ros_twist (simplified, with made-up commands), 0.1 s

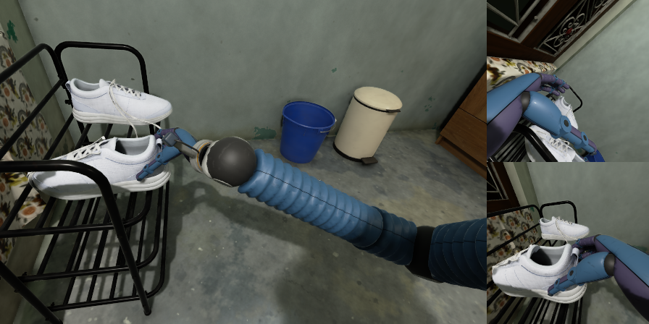R 730 -351 512, 70 39 -60, 55 -83 11, 67, tips 14 3 146, 23 85 143, 6 85 143, -10 82 137. L 841 -116 728, -12 -99 7, -99 12 3, 116, tips 15 27 139, 23 -111 142, 6 -111 142, -11 -111 137. Camera 366 -55 905, 31 -70 -65, -87 -49 11

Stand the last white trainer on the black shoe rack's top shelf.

right_twist: {linear: {x: -0.002, y: -0.007, z: -0.020}, angular: {x: 0.05, y: -0.11, z: 0.04}}
right_gripper: {position: 0.052}
right_thumb: {thumb_x: 0.000, thumb_y: 0.000, thumb_z: 0.000}
right_index: {index_x: 0.000, index_y: 0.000, index_z: 0.000}
right_middle: {middle_x: 0.000, middle_y: 0.000, middle_z: 0.000}
right_ring: {ring_x: 0.000, ring_y: 0.000, ring_z: 0.000}
left_twist: {linear: {x: 0.002, y: 0.005, z: -0.001}, angular: {x: 0.00, y: 0.00, z: 0.00}}
left_gripper: {position: 0.116}
left_thumb: {thumb_x: 0.000, thumb_y: 0.000, thumb_z: 0.000}
left_index: {index_x: 0.000, index_y: 0.000, index_z: 0.000}
left_middle: {middle_x: 0.000, middle_y: 0.000, middle_z: 0.000}
left_ring: {ring_x: 0.000, ring_y: 0.000, ring_z: 0.000}
